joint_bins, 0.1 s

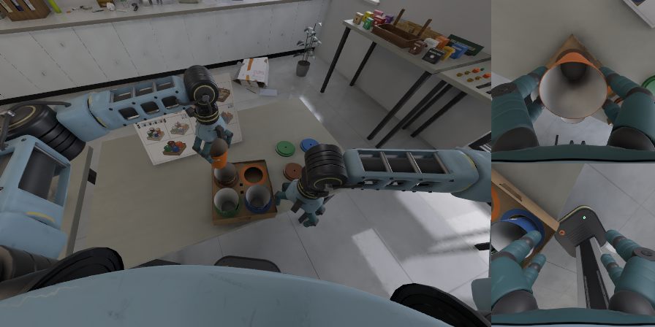R joints 84 48 -98 138 -102 85 35, 303 -120 150, 0 0 -100, -57 -82 0, 79, tips 19 -48 131, 19 48 131, -19 48 131, -19 -48 131. L joints 82 42 -84 105 -95 93 29, 457 140 197, 0 1 -100, 83 -55 -1, 59, tips 19 38 131, 19 -38 131, -19 -38 131, -19 39 131. Torso joints 738. Base. Head 6 56. Camera 124 7 632, 55 6 -83, 10 -100 0

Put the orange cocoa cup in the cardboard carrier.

128 128 128 128 128 128 128 179 128 128 128 128 128 128 128 128 128 128 128 128 129 113 127 119 127 128 134 101 128 128 128 128 128 128 128 128 128 128 128 128 128 128 128 128 128 128
